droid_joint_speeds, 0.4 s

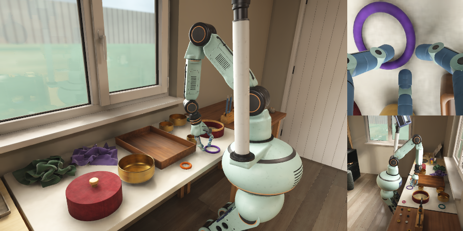R joints -11 31 140 -39 22 1, 216 -7 26, -24 -26 -93, 62 70 -35, 30, tips 0 -23 146, 20 11 147, -20 12 147. Torso joints 274. Base. Camera -409 924 586, 64 -69 -33, -73 -69 2

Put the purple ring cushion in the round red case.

[0.00, 0.09, -0.02, -0.10, -0.05, 0.11, 0.82, 0.000, 0.010, -0.002, -0.010, -0.008, -0.002, 0.008, -0.006, -0.001, 0.000, 0.000, 0.000, 0.000]
